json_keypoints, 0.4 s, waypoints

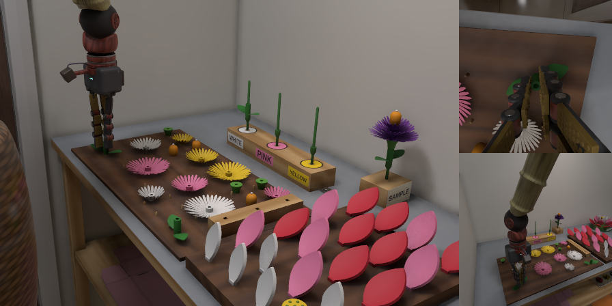R 565 195 45, -1 0 -100, 23 97 0, 10. Camera -208 -734 489, 75 55 -37, 60 -80 3
{"arm": {"points": [566.7, 195.2, 164.9, 561.8, 180.7, 44.9, 568.7, 209.7, 44.8]}}

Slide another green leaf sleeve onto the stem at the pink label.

{"arm": {"points": [627.4, 107.5, 245.6, 621.2, 94.9, 125.6, 631.8, 120.2, 125.6]}}
